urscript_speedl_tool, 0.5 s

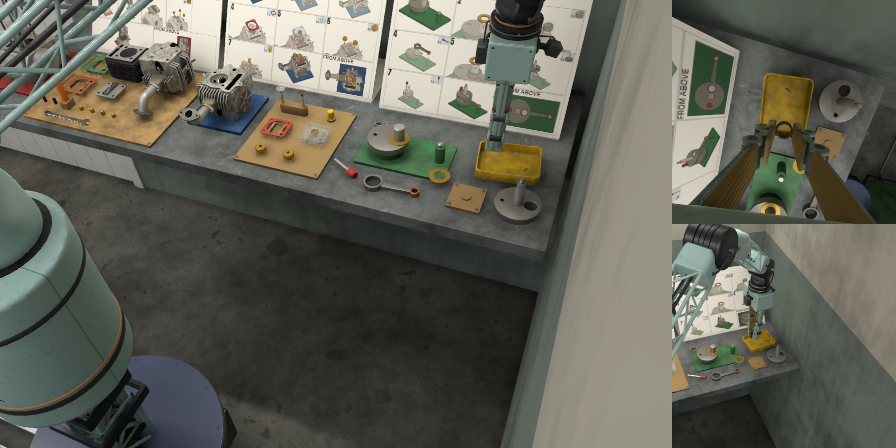R 267 819 982, -2 100 0, -26 -1 -96, 30. Camera 906, -5 73 68, 100 7 0

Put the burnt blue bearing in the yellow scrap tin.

speedl(in_tool([0.021, 0.000, 0.027, 0.01, 0.00, 0.00]), a=5)
rq_move(226)
